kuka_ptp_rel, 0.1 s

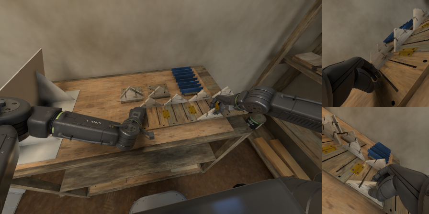R joints 110 93 -126 128 58 -44 51, 428 -330 74, 2 19 -98, 100 -1 2, 10, tips 13 27 104, 20 49 104, 5 50 104, -9 36 47, -18 35 43. L joints 86 26 -120 122 3 -76 110, 483 4 37, 41 -11 -91, -87 24 -42, 7, tips 12 -30 104, 20 -49 105, 6 -49 105, -8 -34 55, -18 -33 50. Torso joints 720. Base. Head -11 50. Camera 126 -17 526, 63 -12 -77, -19 -98 0

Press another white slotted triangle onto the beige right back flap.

R: GRIP(18.1)
R: SET_ring({ring_x 0.0, ring_y 0.0, ring_z 3.0})
L: GRIP(19.8)
